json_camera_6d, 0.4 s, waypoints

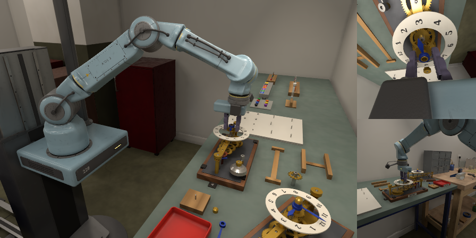R 197 29 790, 0 92 39, -90 -17 40, 28. Base. Camera 461, 0 -91 -41
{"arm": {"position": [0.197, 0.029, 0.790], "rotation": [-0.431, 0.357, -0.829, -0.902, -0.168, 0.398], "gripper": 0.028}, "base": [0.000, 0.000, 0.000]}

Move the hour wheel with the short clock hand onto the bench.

{"arm": {"position": [0.194, 0.018, 0.750], "rotation": [-0.432, 0.356, -0.829, -0.902, -0.168, 0.398], "gripper": 0.000}, "base": [0.000, 0.000, 0.000]}
